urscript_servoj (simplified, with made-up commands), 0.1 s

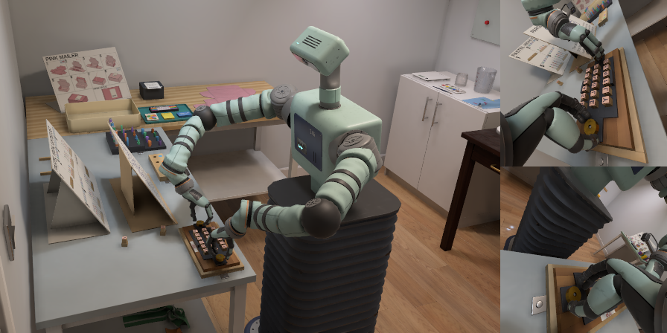R joints 68 45 -73 88 136 -84 -62, 421 -94 54, 0 0 -100, -68 73 0, 30, tips 12 18 105, 20 61 105, 6 61 105. L joints 74 60 -93 121 51 -44 62, 417 105 53, -1 1 -100, -66 75 2, 29, tips 12 -18 104, 20 -60 105, 5 -60 105. Torso joints 248. Base. Camera 849 1286 970, -36 -82 -44, -93 37 5
right: servoj([1.1894, 0.7808, -1.2752, 1.5317, 2.3796, -1.4696, -1.0834])
right: rq_move(161)
right: set_thumb([0.012, 0.018, 0.105])
right: set_index([0.020, 0.061, 0.105])
right: set_middle([0.006, 0.061, 0.105])
left: servoj([1.2896, 1.0556, -1.6145, 2.1050, 0.8937, -0.7765, 1.0817])
left: rq_move(162)
left: set_thumb([0.012, -0.018, 0.104])
left: set_index([0.020, -0.060, 0.105])
left: set_middle([0.005, -0.060, 0.105])
set_torso([0.248])
set_base([0.000, 0.000, 0.0000])

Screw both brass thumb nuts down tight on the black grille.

right: servoj([1.2674, 0.6520, -1.3248, 1.3794, 2.5229, -1.8050, -1.2958])
right: set_index([0.020, 0.060, 0.105])
left: servoj([1.1657, 0.9753, -1.4910, 2.1806, 0.8123, -1.2747, 1.7124])
left: set_thumb([0.013, -0.019, 0.104])
left: set_index([0.021, -0.060, 0.105])
left: set_middle([0.006, -0.060, 0.105])
set_base([0.000, 0.000, -0.0001])
